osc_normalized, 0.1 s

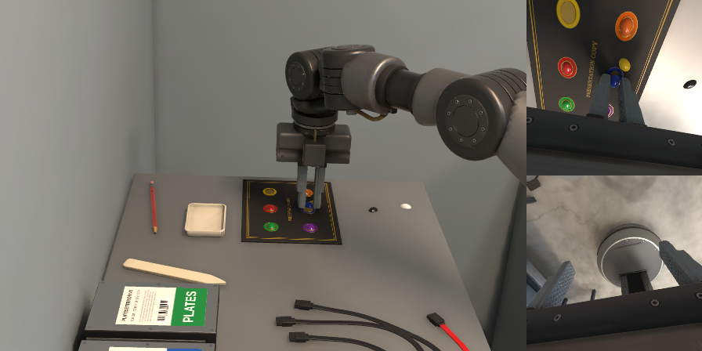R 456 34 64, 0 0 -100, 0 -100 0, 110. L 523 757 23, 0 0 -100, 14 -99 0, 12. Camera -678 673 629, 90 12 -43, 15 -99 4

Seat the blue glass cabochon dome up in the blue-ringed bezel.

[0.000, 0.000, 0.000, 0.000, 0.000, 0.000, -1.00, 0.001, 0.000, 0.000, 0.000, 0.000, 0.000, 0.79]
